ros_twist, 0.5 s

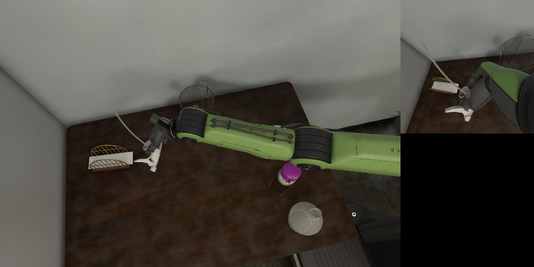R 763 -464 173, 69 24 -68, -12 -89 -44, 16, tips 15 25 124, 16 68 125, 7 44 68, -10 41 61. Camera 644 -120 898, -5 -43 -90, -98 20 -5

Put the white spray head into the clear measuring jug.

twist: {linear: {x: -0.128, y: -0.145, z: 0.093}, angular: {x: -0.52, y: 0.25, z: 0.30}}
gripper: {position: 0.001}
thumb: {thumb_x: 0.003, thumb_y: 0.000, thumb_z: -0.001}
index: {index_x: 0.000, index_y: 0.000, index_z: 0.000}
middle: {middle_x: 0.000, middle_y: 0.000, middle_z: 0.000}
ring: {ring_x: 0.000, ring_y: 0.000, ring_z: 0.000}
